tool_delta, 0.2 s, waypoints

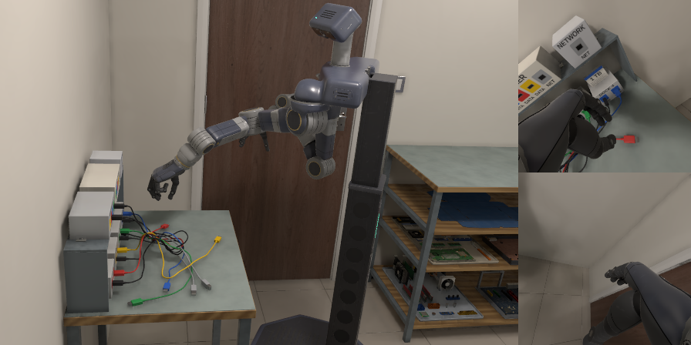R 34 701 2129, 0 100 0, -95 0 30, 96, tips 15 -12 123, 21 106 124, 4 106 125, -13 107 122, -28 104 102. L -257 710 1578, -1 100 10, 100 0 8, 22, tips 15 -28 124, 23 -65 126, 6 -65 125, -10 -40 66, -21 -39 59. Base. Camera 834, 3 36 93, 100 -8 0

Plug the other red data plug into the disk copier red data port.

R500500500500500500500 L497500526498497518499t500500500i500499500m500500500r500500500l500500500 B500500500
